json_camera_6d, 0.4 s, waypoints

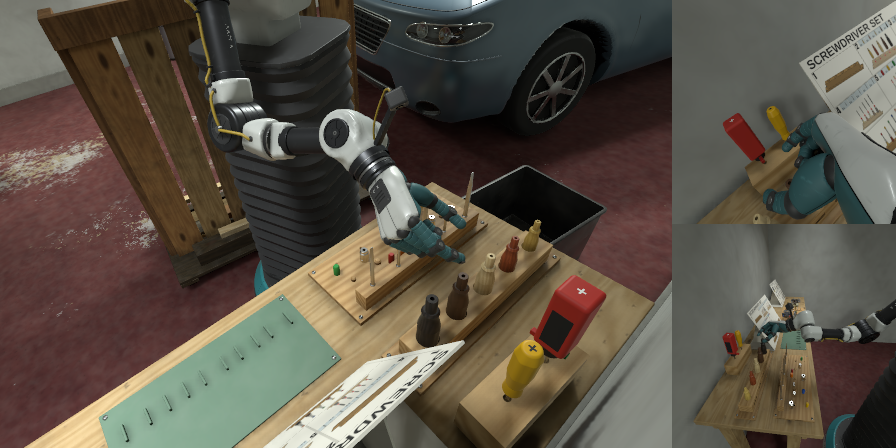R 168 20 543, 87 48 15, -25 67 -70, 33, tips 15 14 124, 15 81 126, 6 43 74, -10 40 66, -21 39 60. Base. Camera 598, -9 -73 -68
{"arm": {"position": [0.168, 0.020, 0.543], "rotation": [0.435, -0.566, -0.700, -0.245, 0.674, -0.697], "gripper": 0.033, "thumb": [0.015, 0.014, 0.124], "index": [0.015, 0.081, 0.126], "middle": [0.006, 0.043, 0.074], "ring": [-0.010, 0.040, 0.066], "little": [-0.021, 0.039, 0.060]}, "base": [0.000, 0.000, 0.000]}

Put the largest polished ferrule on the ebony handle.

{"arm": {"position": [0.169, 0.023, 0.543], "rotation": [0.433, -0.566, -0.702, -0.246, 0.675, -0.696], "gripper": 0.033, "thumb": [0.015, 0.013, 0.124], "index": [0.015, 0.081, 0.126], "middle": [0.007, 0.043, 0.074], "ring": [-0.010, 0.040, 0.066], "little": [-0.021, 0.039, 0.060]}, "base": [0.022, 0.093, -0.017]}
